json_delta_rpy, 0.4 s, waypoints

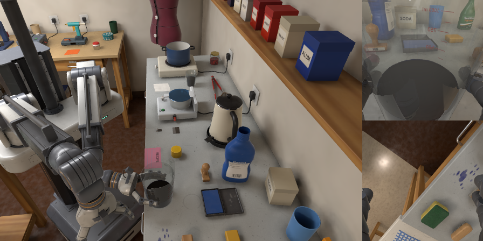R 686 -228 203, 0 0 -100, 9 100 0, 126, tips 0 -75 146, 12 74 147, -12 74 147. L 629 21 60, 85 50 -18, 51 -86 1, 101, tips 0 56 146, 12 -62 147, -12 -61 147. Camera 1040 -342 826, -50 60 -62, 78 63 -1

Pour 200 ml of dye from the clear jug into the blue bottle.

{"right": {"position": {"x": -0.4, "y": -0.1, "z": 0.3}, "rotation": {"roll": 0.0, "pitch": 0.0, "yaw": 0.1}}, "left": {"position": {"x": 6.8, "y": 22.8, "z": 37.5}, "rotation": {"roll": 4.4, "pitch": 0.6, "yaw": 5.6}, "grip": 0.69, "thumb": {"thumb_x": 0.0, "thumb_y": -35.0, "thumb_z": -2.5}, "index": {"index_x": 0.0, "index_y": 29.6, "index_z": 2.0}, "middle": {"middle_x": 0.0, "middle_y": 32.2, "middle_z": 1.1}}}
